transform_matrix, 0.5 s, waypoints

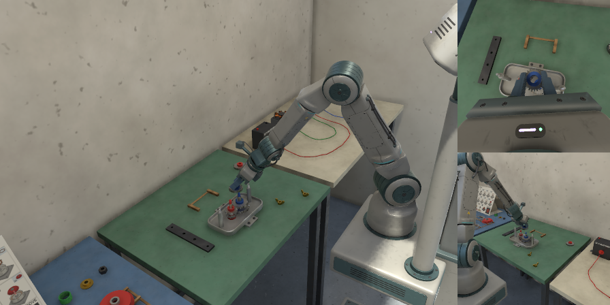R 584 144 144, 61 16 -77, 26 -97 0, 31. Base. Camera -165 1069 970, 55 -66 -50, -79 -60 -7
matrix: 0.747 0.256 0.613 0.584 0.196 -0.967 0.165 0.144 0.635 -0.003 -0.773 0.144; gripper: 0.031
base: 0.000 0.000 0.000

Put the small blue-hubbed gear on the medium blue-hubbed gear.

matrix: 0.748 0.242 0.618 0.582 0.191 -0.970 0.150 0.131 0.636 0.006 -0.772 0.135; gripper: 0.000
